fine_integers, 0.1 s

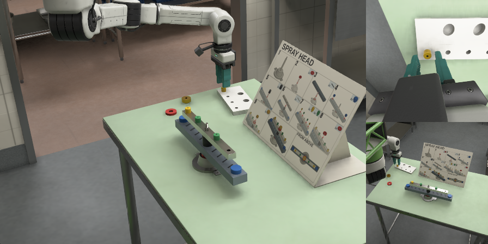R 877 172 54, -1 0 -100, 0 -100 0, 34. Base. Camera -1 -1540 935, 34 81 -47, 91 -41 -6
87746,17164,5366,-31412,42,112,3355,0,0,0

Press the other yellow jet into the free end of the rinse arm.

87729,17180,5337,-31408,27,72,3355,9,3,-1
